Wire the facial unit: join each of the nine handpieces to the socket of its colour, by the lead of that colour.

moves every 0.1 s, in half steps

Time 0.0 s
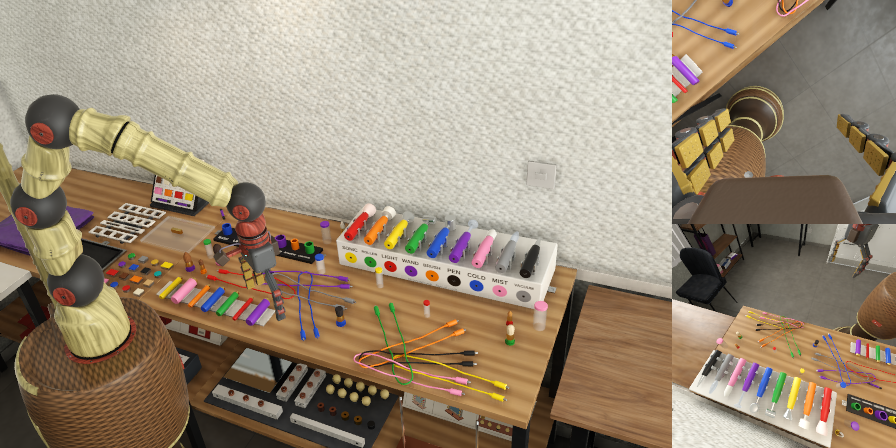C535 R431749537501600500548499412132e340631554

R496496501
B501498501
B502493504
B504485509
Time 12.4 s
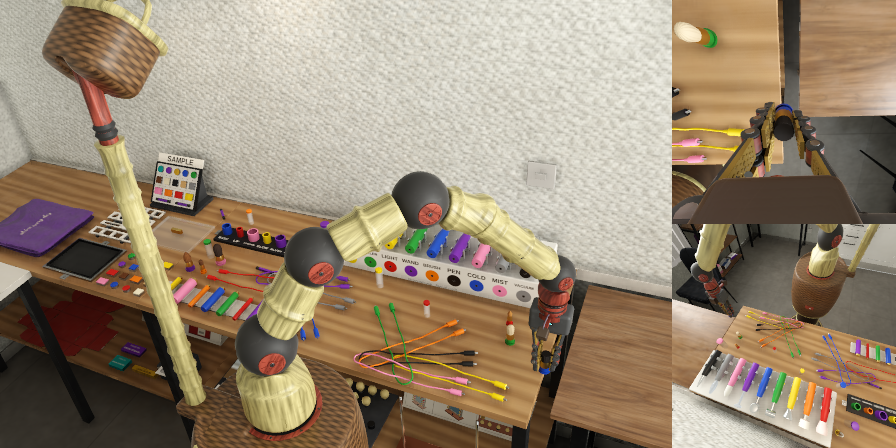C535 R596811528499600500589501454023e517672511

R611498438
R611504438
R604516441
R579540455
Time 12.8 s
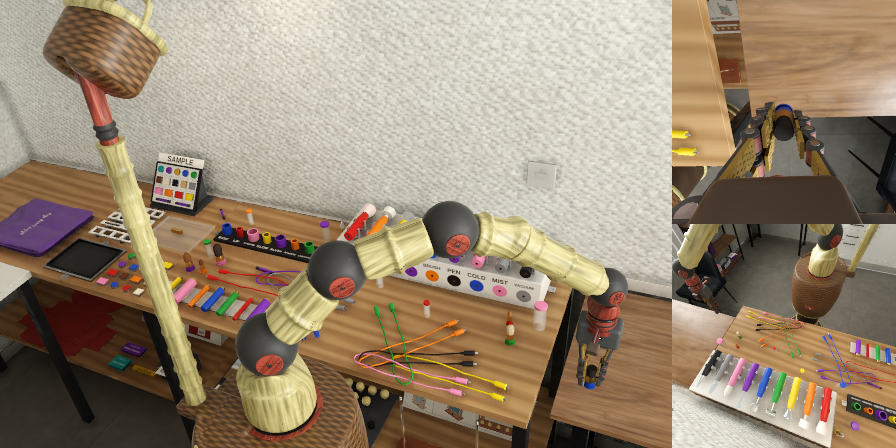C535 R619813515499600500589501454023e530686504

R552564469
R524572484
R507564495
R498548501
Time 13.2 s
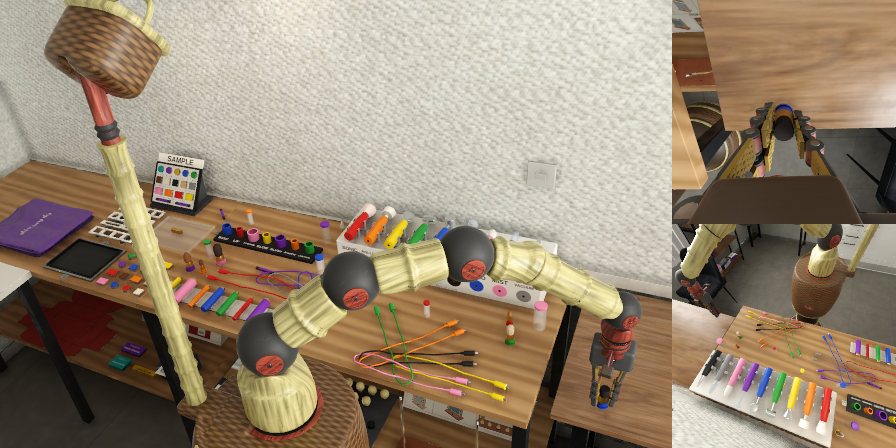C535 R624827512499600500589501454023e536700502

R494534502501500497500
R496514501
hold
R497496499
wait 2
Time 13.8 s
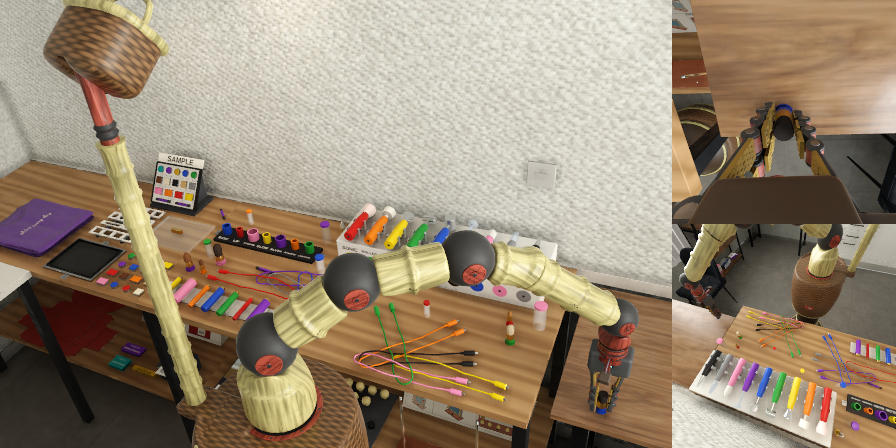C535 R624831513500600500589500454023e537703503

hold
R496496500
R494496500
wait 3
R498496501
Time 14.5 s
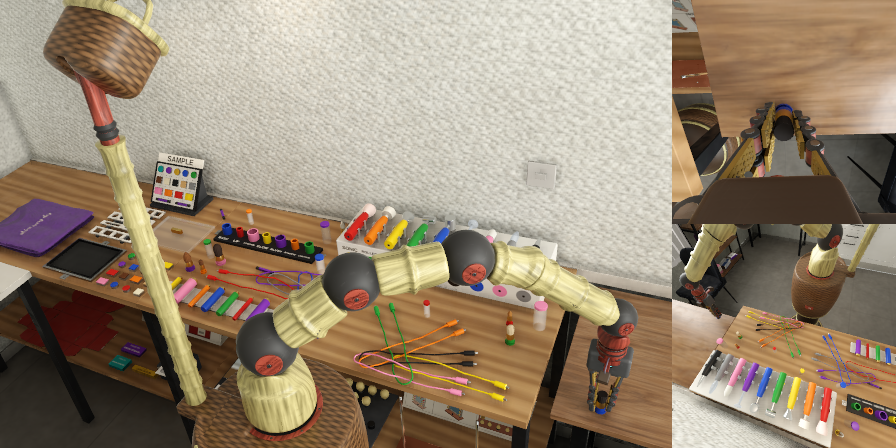C535 R624831513500600500589500454023e537702503

R496500501
R497502503
R496504501
R498502501
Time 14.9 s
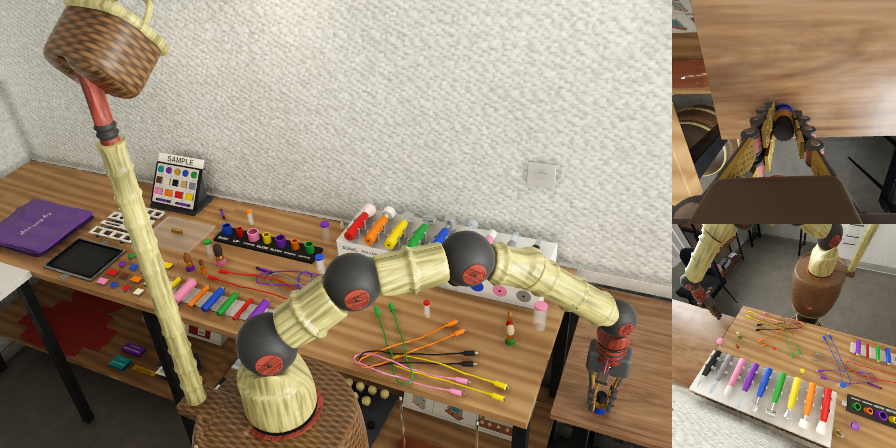C535 R624832513500600500589500454023e537703503

R497504499
R497504499
R497502499
R497502499
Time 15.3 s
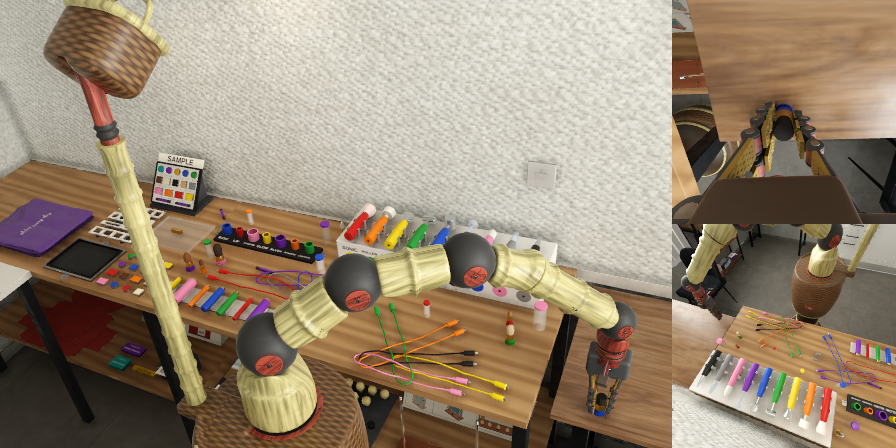C535 R624834513500600500589500454023e538704503

R497502499
R497502499
R497496499
hold
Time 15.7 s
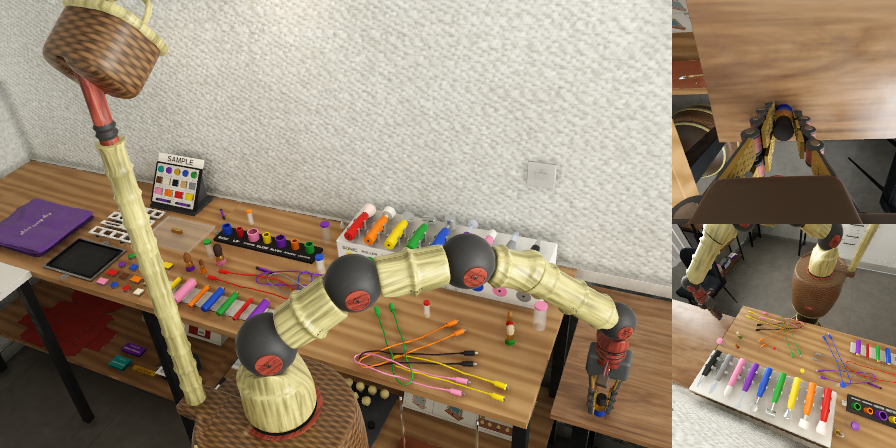C535 R624834513500600500589500454023e538705503

hold
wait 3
R497496499500500500515
hold
hold
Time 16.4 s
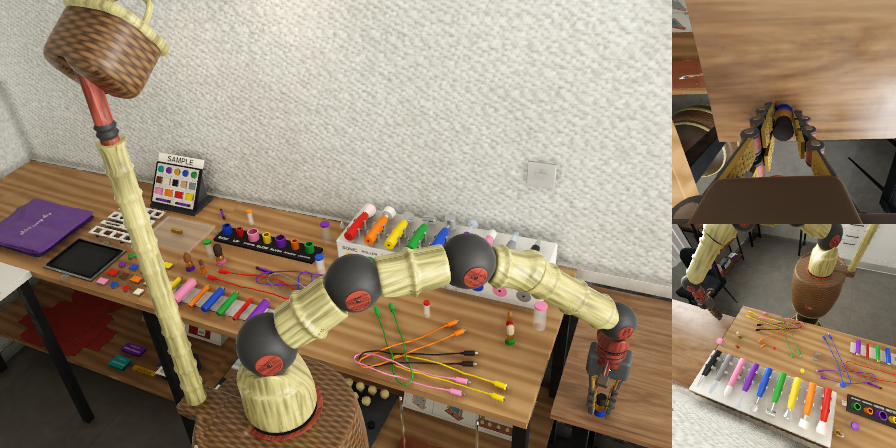C535 R624834513500600500589500454026e538705503

hold
hold
hold
hold
hold
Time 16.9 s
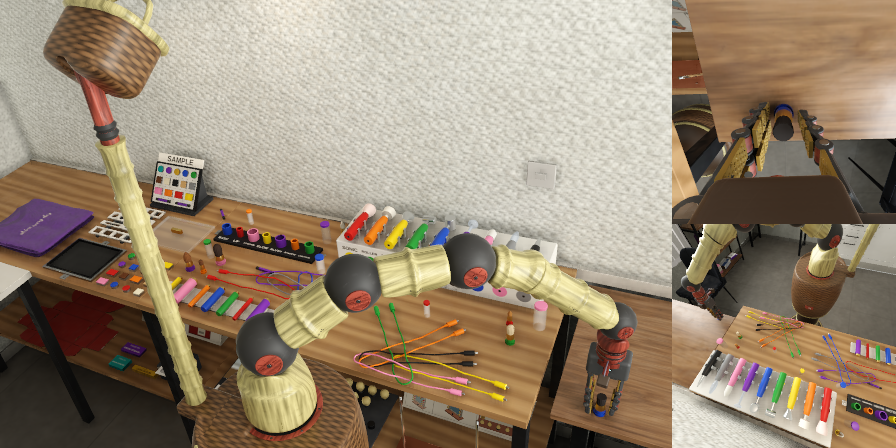C535 R624834513500600500589500454038e538705503

R496474500
R496446500
R493410505
R485388512
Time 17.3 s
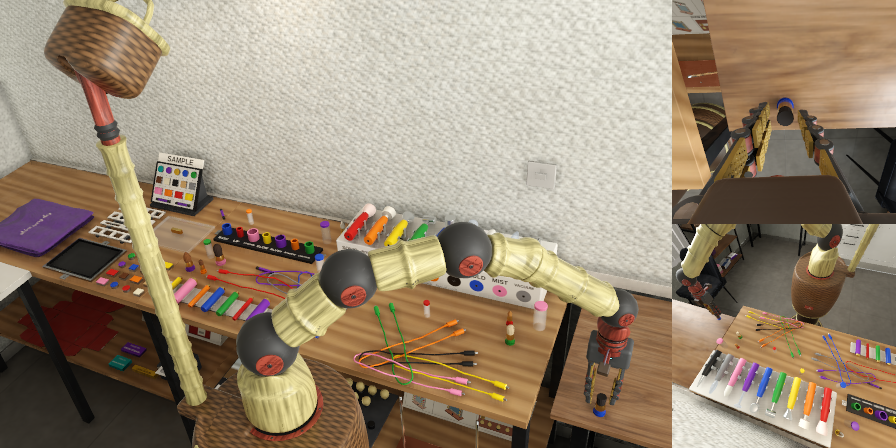C535 R623822514500600500589500454038e535698503

R473376525
R460380537
R440398555
R426420571
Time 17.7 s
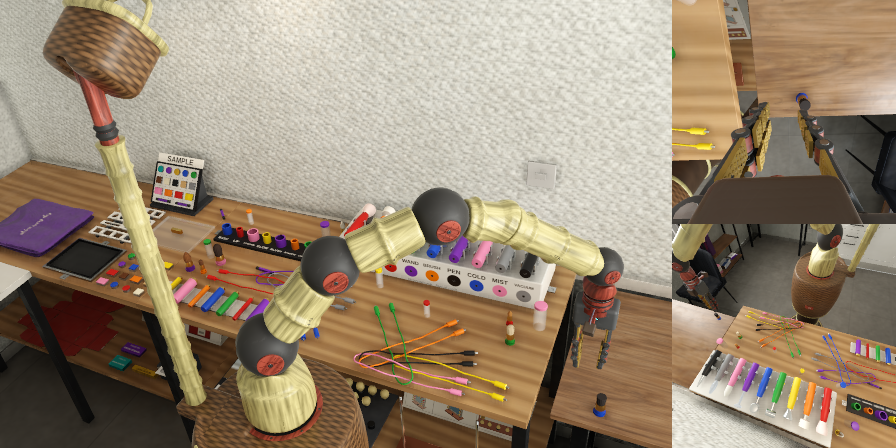C535 R613799523501600500589499454038e525679506

R412448585
R408470591
R403488593
R405494592
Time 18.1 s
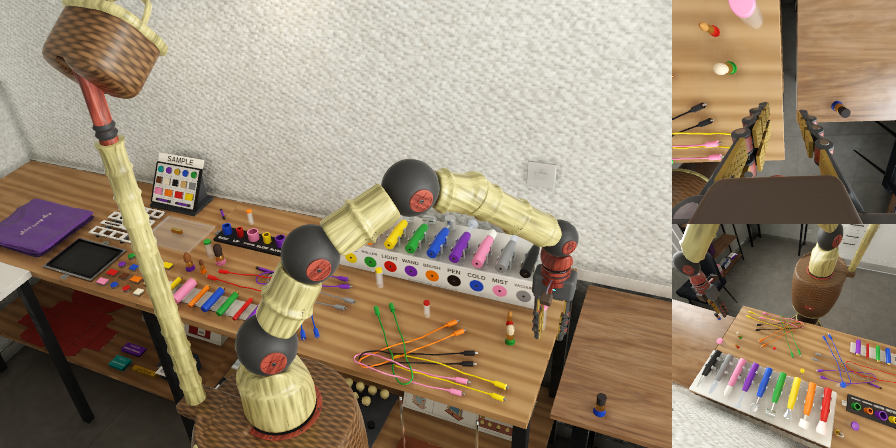C535 R595794542501600500589499454038e513667514

R403498593
R405496594
R403498593
R403496593
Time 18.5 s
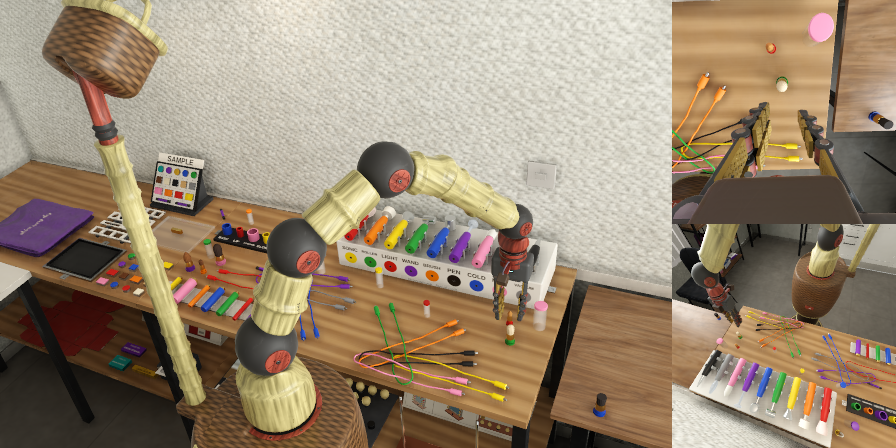C535 R575795562501600500589499454038e503661524

R403498593
R405496594500500500500
R405496594
R405496592
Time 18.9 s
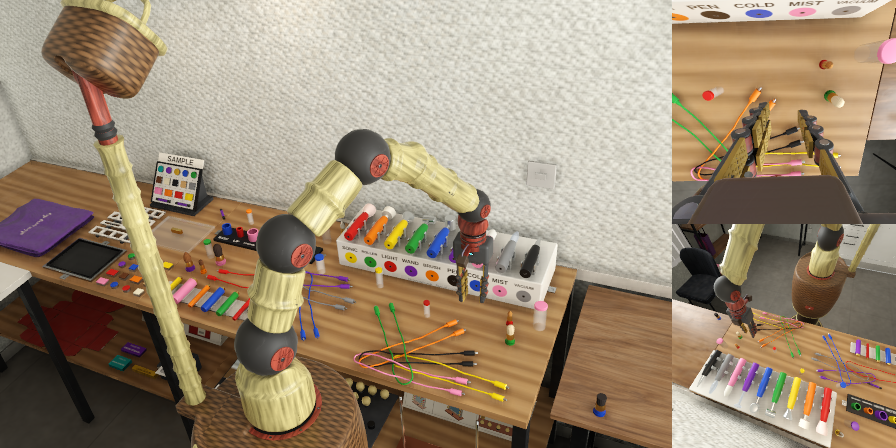C535 R556794583501600499589499454038e492658533

R405498592
R405498592
R405498592
R405498592
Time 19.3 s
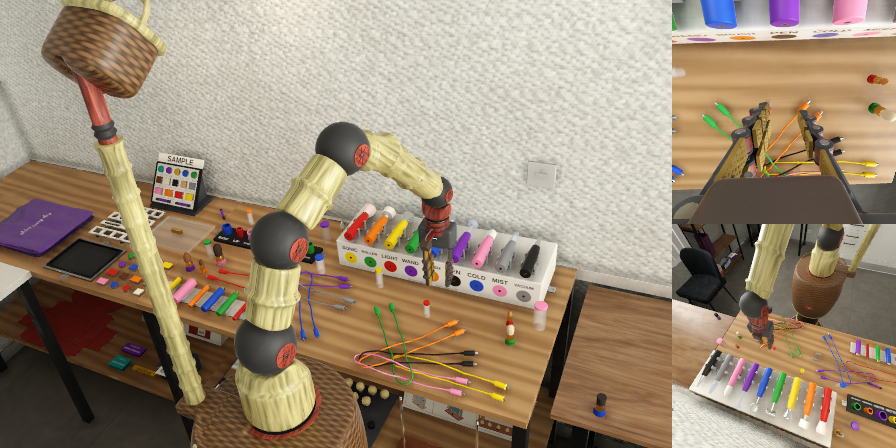C535 R536795602501600499589499454038e483658542

R405498592
R405498594
R405496594
R406496591
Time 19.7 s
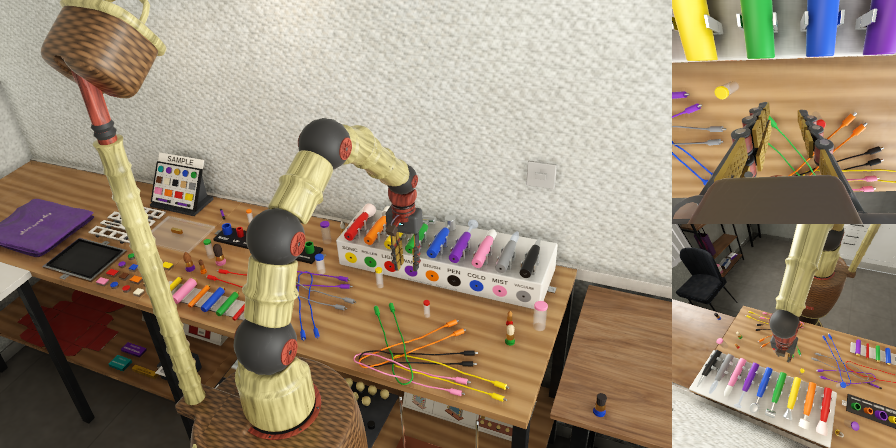C535 R516795623501600499589499454038e474660552

R409496588
R416498583
R435498565
R456498542
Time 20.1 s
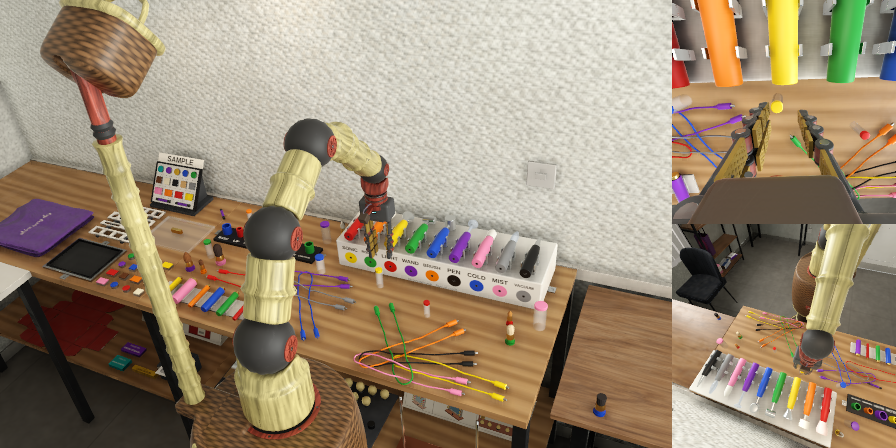C535 R500795639501600499589499454038e466663561

R480496520
hold
hold
hold
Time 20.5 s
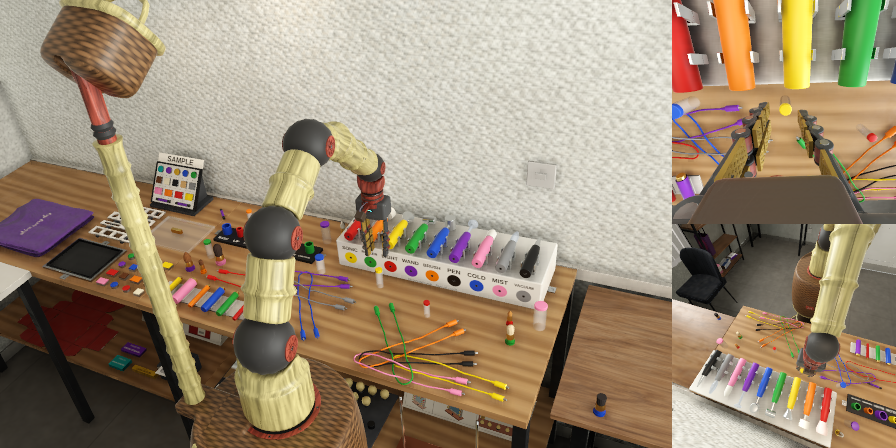C535 R499795641500600500589500454038e465664562

hold
hold
R503496497
hold
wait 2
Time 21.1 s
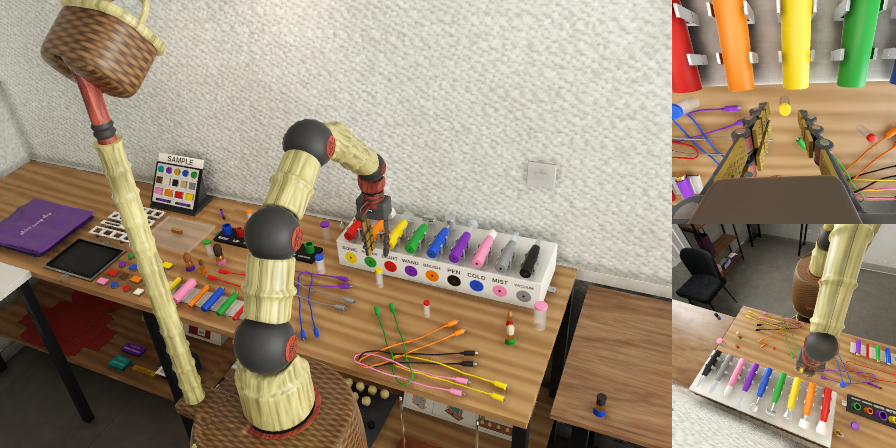C535 R499795641500600500589500454038e465664562

R498514490
R498530484
R497548480
R496554484
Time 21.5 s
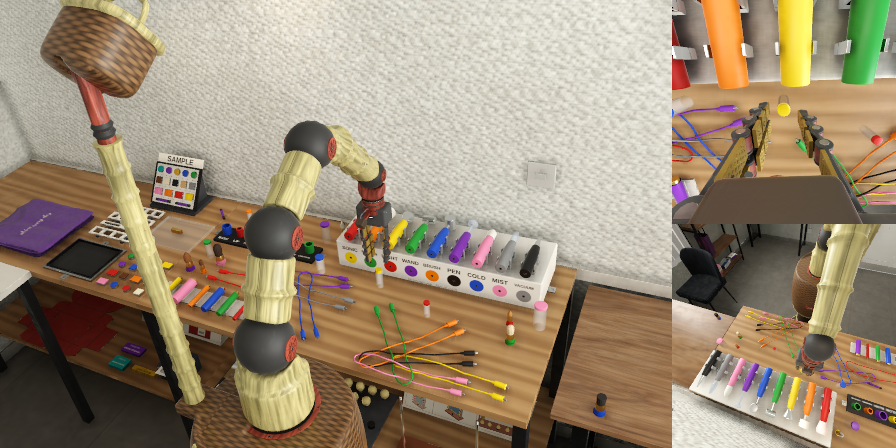C535 R499801638500600500589500454038e466666563

R496556489
R498546494
R500532496
R501520497
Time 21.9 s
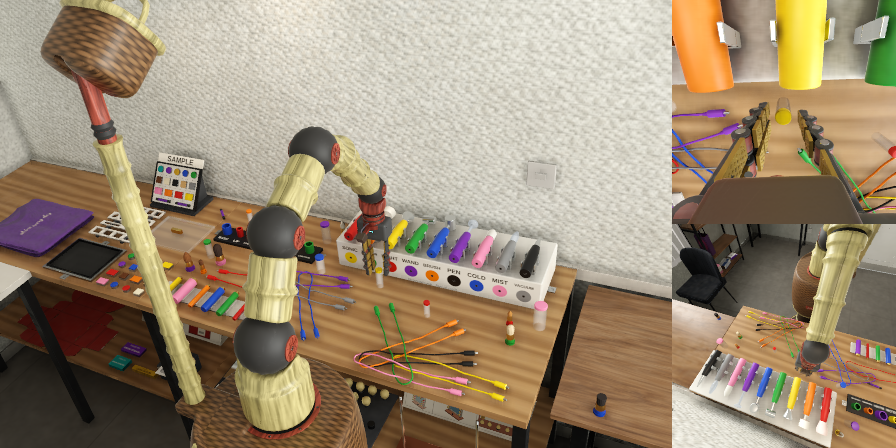C535 R498811637500600500589500454038e467671566

R501510497
hold
hold
R501494497500502500481
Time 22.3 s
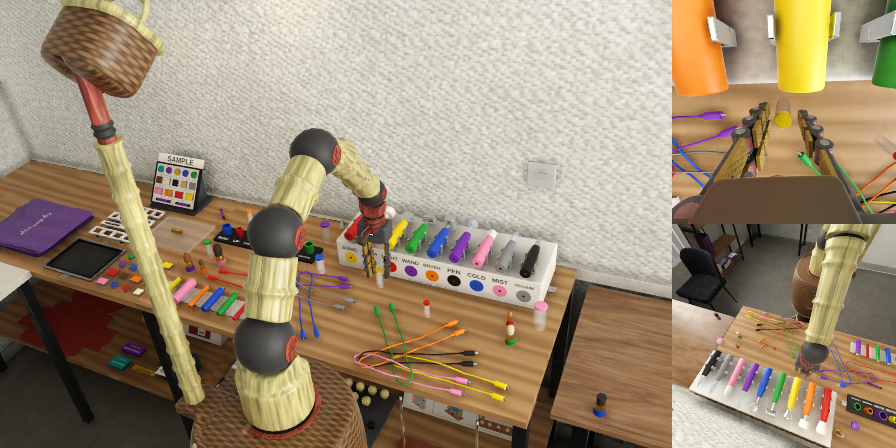C535 R498813637500600500589500454038e467672567

hold
R501496497500500500500
hold
hold
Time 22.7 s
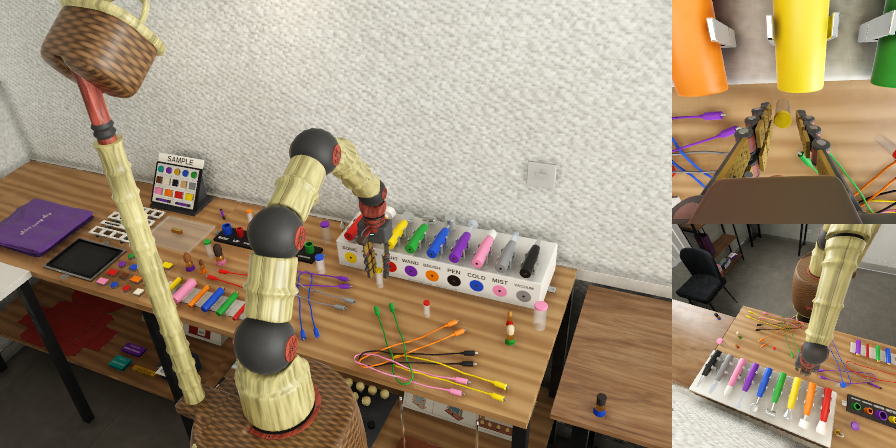C535 R498813637500600500589500454029e467672567

hold
hold
hold
R499496498500500500496
hold
